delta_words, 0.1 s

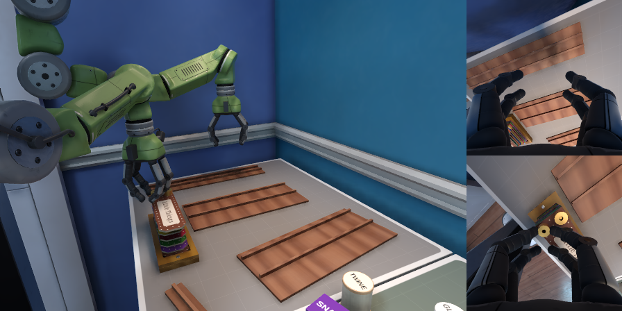R -215 290 622, 0 100 0, 97 0 -26, 16, tips 18 -16 146, 18 16 146, -18 13 145, -18 -13 145. L -28 247 918, 0 100 0, 100 0 -2, 67, tips 18 42 147, 18 -42 146, -18 -42 147, -18 42 147. Base. Camera 386, -2 31 95, 100 5 0

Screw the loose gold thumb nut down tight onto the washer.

R left 5 up 1 away 2 cw 19 close 15t500506498i500491497m500493498r500507498 L right 0 open 1t500500500i500500500m500500500r500500499
